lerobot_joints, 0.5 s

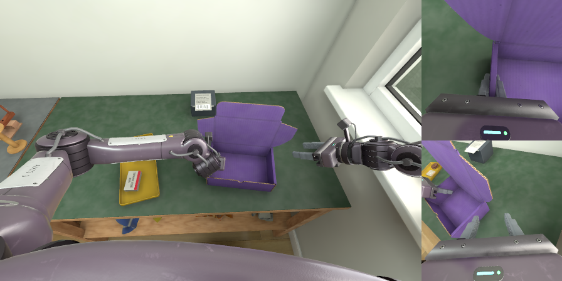R joints 81 83 -108 107 -24 14 72, 501 -279 131, 45 57 -69, 70 -70 -12, 58. L joints 58 28 -91 98 -55 -58 140, 486 42 23, 52 0 -85, -2 -100 -1, 9. Torso joints 791. Base. Head 6 54. Camera 125 5 672, 58 6 -81, 10 -100 0
{"right_j1.pos": 81.3, "right_j2.pos": 82.6, "right_j3.pos": -108.3, "right_j4.pos": 107.1, "right_j5.pos": -23.7, "right_j6.pos": 14.0, "right_j7.pos": 72.4, "right_grip.pos": 53, "left_j1.pos": 57.9, "left_j2.pos": 27.5, "left_j3.pos": -90.9, "left_j4.pos": 98.1, "left_j5.pos": -54.9, "left_j6.pos": -57.8, "left_j7.pos": 139.9, "left_grip.pos": 8, "t1.pos": 791.2, "forward.pos": 0.0, "left.pos": 0.0, "turn_left.pos": 0.0, "pan.pos": 5.6, "tilt.pos": 54.3}

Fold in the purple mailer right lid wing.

{"right_j1.pos": 84.1, "right_j2.pos": 68.4, "right_j3.pos": -112.2, "right_j4.pos": 83.1, "right_j5.pos": -22.6, "right_j6.pos": 41.3, "right_j7.pos": 58.8, "right_grip.pos": 53, "left_j1.pos": 58.1, "left_j2.pos": 27.5, "left_j3.pos": -92.4, "left_j4.pos": 97.7, "left_j5.pos": -52.4, "left_j6.pos": -57.9, "left_j7.pos": 138.6, "left_grip.pos": 6, "t1.pos": 790.5, "forward.pos": 0.0, "left.pos": 0.0, "turn_left.pos": 0.0, "pan.pos": 5.6, "tilt.pos": 54.3}
